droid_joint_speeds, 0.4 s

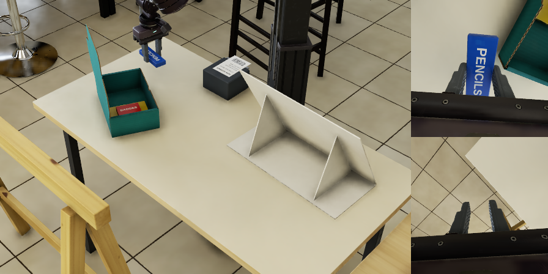R joints 72 54 -106 103 -62 -17 136, 400 -244 141, 0 0 -100, -1 100 0, 30. L joints 61 20 -98 90 -71 -27 97, 378 38 111, 0 0 -100, 87 50 0, 39. Torso joints 900. Base. Camera 404 1811 1240, -9 -76 -65, -99 12 0

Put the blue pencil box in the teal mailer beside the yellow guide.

[0.00, 0.00, 0.00, 0.00, 0.00, 0.00, 0.00, 0.73, -0.10, 0.25, 0.35, -0.20, -0.07, 0.01, 1.14, 0.69, 0.000, 0.000, 0.000, 0.000]
